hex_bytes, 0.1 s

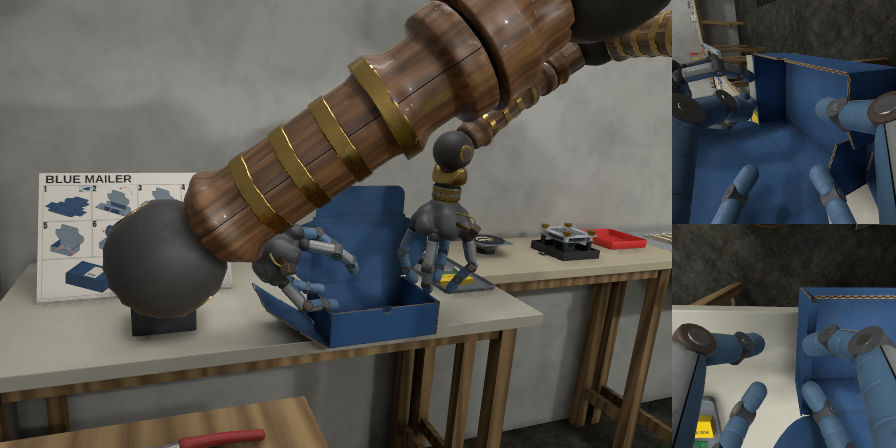R 228 366 1005, -5 100 1, -91 -5 41, 61, tips 0 -40 179, 39 0 178, 1 41 179, -41 0 179. L 11 342 928, 82 47 33, -6 64 -77, 91, tips 0 56 179, 55 0 179, 0 -55 179, -56 0 180. Base. Camera 457, 1 24 97, 100 -5 0

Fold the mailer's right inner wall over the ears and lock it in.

7FF804803800800800AE280080080080D8018018008008008008008008197FB7327C57AC8089E68007E080080080080080080080080D7FC7FA800800800
